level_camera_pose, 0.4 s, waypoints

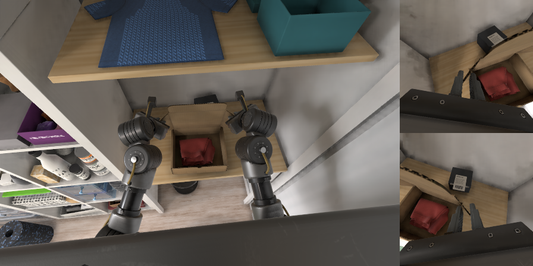R 132 593 445, -17 73 66, 80 -28 52, 17. L -152 596 422, 11 73 67, 88 24 -41, 15. Base. Head -6 57. Camera 824, 0 85 53, 100 0 0
R533648361483573566580472552017 L462649355511573567588524459015 B500500500 E500500

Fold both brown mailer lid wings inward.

R533649361482573566584477549016 L463649355511573567591520463018 E499500
